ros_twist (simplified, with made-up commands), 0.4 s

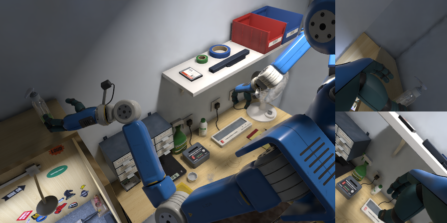R 438 -252 1207, 0 0 -100, 99 -10 0, 40, tips 15 19 125, 21 74 125, 4 74 125. L 683 447 1521, 99 13 -3, 13 -99 11, 66, tips 15 -6 125, 21 -87 125, 4 -87 125. Base. Camera 29 584 1975, 56 -50 -66, -72 -69 -9

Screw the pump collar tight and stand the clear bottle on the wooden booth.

right_twist: {linear: {x: 0.000, y: 0.000, z: 0.000}, angular: {x: 0.00, y: 0.00, z: 0.00}}
right_gripper: {position: 0.040}
right_thumb: {thumb_x: 0.000, thumb_y: 0.000, thumb_z: 0.000}
right_index: {index_x: 0.000, index_y: 0.000, index_z: 0.000}
right_middle: {middle_x: 0.000, middle_y: 0.000, middle_z: 0.000}
left_twist: {linear: {x: -0.023, y: -0.007, z: 0.006}, angular: {x: 0.00, y: 0.00, z: 0.00}}
left_gripper: {position: 0.066}
left_thumb: {thumb_x: 0.000, thumb_y: 0.000, thumb_z: 0.000}
left_index: {index_x: 0.000, index_y: 0.000, index_z: 0.000}
left_middle: {middle_x: 0.000, middle_y: 0.000, middle_z: 0.000}
cmd_vel: {linear: {x: 0.000, y: 0.000}, angular: {z: 0.000}}
